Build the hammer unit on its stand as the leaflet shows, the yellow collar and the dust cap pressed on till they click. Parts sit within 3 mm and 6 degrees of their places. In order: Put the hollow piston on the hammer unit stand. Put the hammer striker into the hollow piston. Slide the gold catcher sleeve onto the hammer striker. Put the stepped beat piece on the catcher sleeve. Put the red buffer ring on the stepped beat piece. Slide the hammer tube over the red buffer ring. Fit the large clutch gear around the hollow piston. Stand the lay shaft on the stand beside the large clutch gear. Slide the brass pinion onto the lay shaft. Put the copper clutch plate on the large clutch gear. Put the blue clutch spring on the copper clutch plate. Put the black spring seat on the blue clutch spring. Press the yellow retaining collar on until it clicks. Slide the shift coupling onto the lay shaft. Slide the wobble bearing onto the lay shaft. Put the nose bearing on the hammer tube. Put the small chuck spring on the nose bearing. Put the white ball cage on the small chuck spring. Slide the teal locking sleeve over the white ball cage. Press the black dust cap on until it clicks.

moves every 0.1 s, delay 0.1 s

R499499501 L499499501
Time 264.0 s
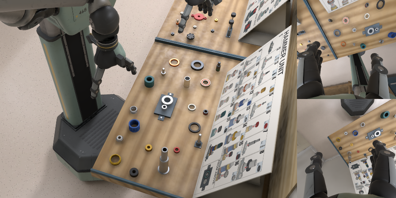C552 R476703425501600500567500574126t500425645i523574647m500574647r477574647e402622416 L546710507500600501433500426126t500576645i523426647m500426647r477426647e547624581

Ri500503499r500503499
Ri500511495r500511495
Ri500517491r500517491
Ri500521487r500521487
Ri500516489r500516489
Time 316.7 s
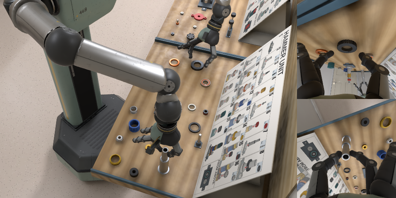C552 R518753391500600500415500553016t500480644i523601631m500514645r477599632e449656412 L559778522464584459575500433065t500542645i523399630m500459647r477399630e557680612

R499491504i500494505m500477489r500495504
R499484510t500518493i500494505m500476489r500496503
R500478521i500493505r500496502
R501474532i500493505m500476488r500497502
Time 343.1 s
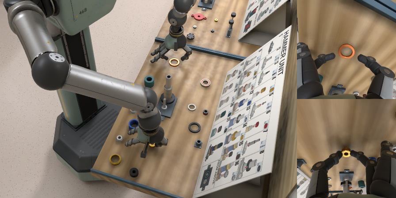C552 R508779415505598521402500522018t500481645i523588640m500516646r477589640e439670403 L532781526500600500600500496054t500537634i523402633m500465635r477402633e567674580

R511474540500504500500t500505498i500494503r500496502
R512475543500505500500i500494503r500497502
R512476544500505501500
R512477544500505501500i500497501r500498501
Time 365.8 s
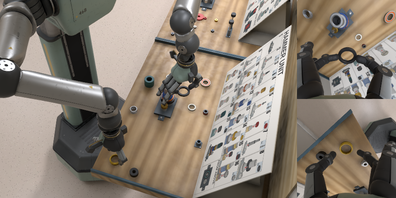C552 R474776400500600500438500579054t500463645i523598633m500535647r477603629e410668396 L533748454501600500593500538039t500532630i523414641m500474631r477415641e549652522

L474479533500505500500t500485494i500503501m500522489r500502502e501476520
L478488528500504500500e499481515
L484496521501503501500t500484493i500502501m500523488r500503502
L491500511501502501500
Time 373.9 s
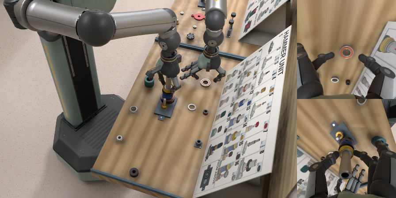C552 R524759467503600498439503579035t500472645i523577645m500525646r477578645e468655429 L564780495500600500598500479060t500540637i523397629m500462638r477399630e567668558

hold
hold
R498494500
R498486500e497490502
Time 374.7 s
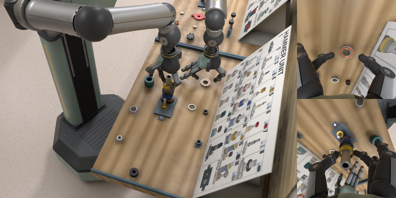C552 R523753467503600498439503579034t500472645i523577645m500525646r477578645e466651430 L564780495500600500598500479060t500540637i523397629m500462638r477399630e567668558

R499499500
hold
R498500500
R498505500499500501500
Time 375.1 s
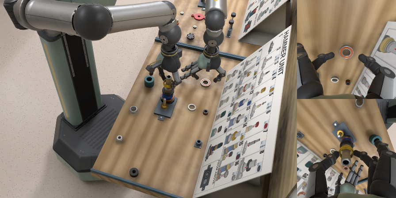C552 R524752467503600498439503579034t500472645i523577645m500525646r477578645e466650430 L564780495500600500598500479060t500540637i523397629m500462638r477399630e567668558

R499510500
R499511501
R499508500
R499506499
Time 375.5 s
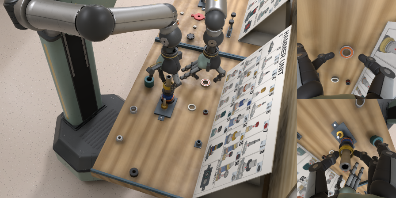C552 R524756467501600497438503579034t500472645i523577645m500525646r477578645e467652431 L564780495500600500598500479060t500540637i523397629m500462638r477399630e567668558

R498507500
R498507500
R499507500
R499504500
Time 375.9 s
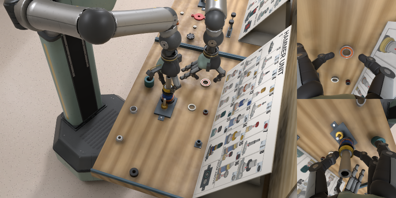C552 R524759467501600497439503579034t500472645i523577645m500524646r477578645e468655431 L564780495500600500598500479060t500540637i523397629m500462638r477399630e567668558

hold
hold
R498501500t500526490i500503499m500465485r500502499
R498503500t500534484m500454474
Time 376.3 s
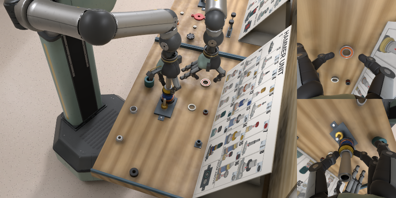C552 R524760467502600497439503579034t500472645i523577645m500524646r477578645e468655431 L564780495500600500598500479060t500540637i523397629m500462638r477399630e567668558

R498506500t500535483i500501500m500453473r500501500
R498509501
R498512501m500452472r500499501
R498514501t500533485i500499501
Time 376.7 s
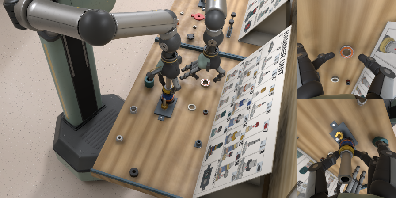C552 R524761467502600497439504579033t500474644i523579644m500525645r477579645e469656430 L564780495500600500598500479060t500540637i523397629m500462638r477399630e567668558

hold
R498512500
hold
hold
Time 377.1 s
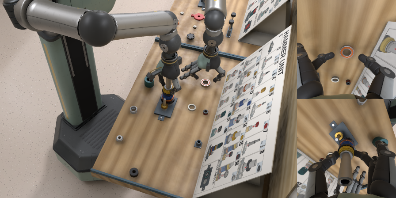C552 R524762467502600498438503579033t500473644i523578645m500524645r477578645e469657430 L564780495500600500598500479060t500540637i523397629m500462638r477399630e567668557

R498507500
R498502500
R498499500
R498497500
R498497501
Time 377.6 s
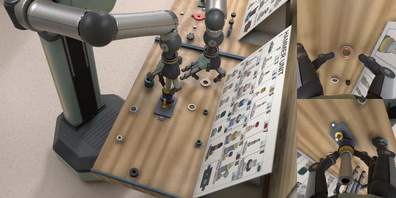C552 R524762467501600498438502579033t500473644i523578645m500524645r477578645e469657430 L564780495500600500598500479060t500540637i523397629m500462638r477399630e567669558

hold
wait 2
R498499500t500526490m500461482
Rt500509498m500485496
R499500500t500499500m500500501
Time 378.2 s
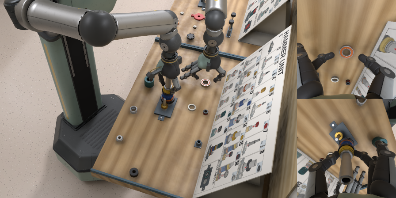C552 R524761467501600498438503579033t500473644i523578645m500525645r477578645e469656430 L564780495500600500598500479060t500540637i523397629m500462638r477399630e567668558

R499500500m500501500
hold
R498497500t500500499
R498487500t500498500m500502500
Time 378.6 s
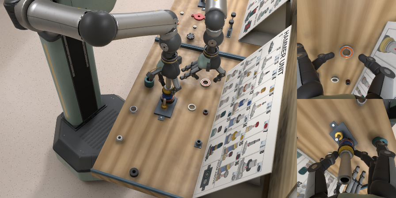C552 R524761467501600498439503579038t500470644i523578645m500526646r477578645e469656430 L564780495500600500598500479060t500540637i523397629m500462638r477399630e567668558

R499475500t500494500i500508496m500508500r500508496e495482502
R499467500i500514492r500514492
R499464499t500495501i500517489r500517489
R499469499i500515489r500515489
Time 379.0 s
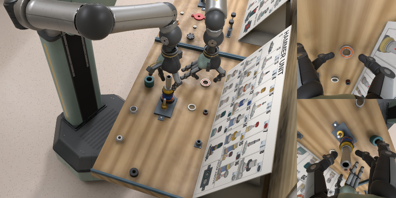C552 R524752467502600497438503579048t500466644i523585642m500532646r477585642e467650431 L564780495500600500598500479060t500540637i523397629m500462638r477399630e567668558

R501477497500501500500i500511492r500511492
R507480488501503499500i500507495r500507495
R515480479502506498500i500504497m500501501r500504497
R523487474503508496500
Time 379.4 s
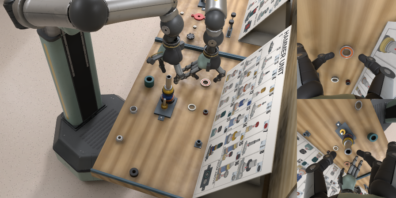C552 R525741465502600498440503580053t500464645i523601631m500534646r477601631e463644431 L564780495500600500598500479060t500540637i523397629m500462638r477399630e567668558

R529496474504509495500
R533509478504510495500i500502498
R536520484503510495500
R536529491503510495500
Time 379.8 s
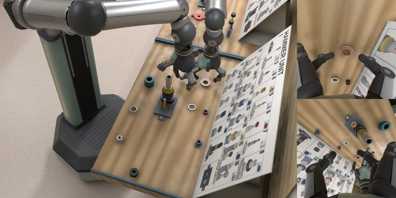C552 R538739454508600503452501587054t500464645i523600631m500535647r477602629e464647429 L564780495500600500598500479060t500540637i523397629m500462638r477399630e567668558

R534536496503509495500
R529541500502507495500
R524545503501506495500e518535513
R519546504501505496500e517534516
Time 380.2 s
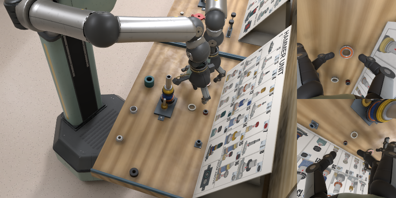C552 R554754452515599506464500593054t500464645i523601631m500535647r477602629e472661433 L564780495500600500598500479060t500540637i523397629m500462638r477399630e567668558

R515545505501503497500
R509537504500502498500
R504526503500501498500
R501513501
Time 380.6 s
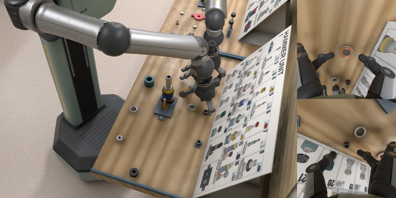C552 R561773453519598506469500595054t500464645i523601631m500535647r477602629e478674439 L564780495500600500598500479060t500540637i523397629m500462638r477399630e567668558

hold
hold
hold
R498501501t500502500i500502498m500498500
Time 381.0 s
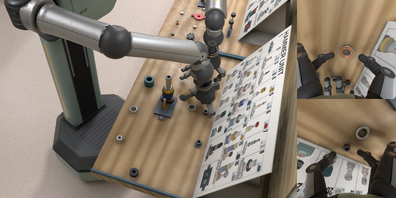C552 R562777453520598506469500595054t500464645i523601631m500535647r477602629e478677439 L564780495500600500598500479060t500540637i523397629m500462638r477399630e567668558

R498502501t500505500m500494500
R498503501t500509500m500491500
R498503500t500504500m500498500
R498503500t500510498i500501499m500485496r500499501
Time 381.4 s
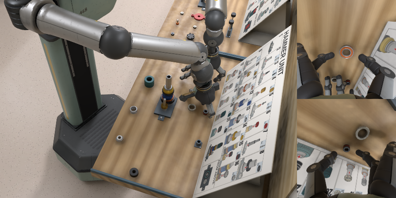C552 R562778454520598506469500595045t500467645i523600632m500531647r477602629e478678440 L564780495500600500598500479060t500540637i523397629m500462638r477399630e567668558

R498503500t500501500i500503497m500498500r500500499
R498505500t500504500i500503497m500496500
R498507500t500510498i500502498m500487497r500499500
R498505500t500523492i500499501m500468486r500499501
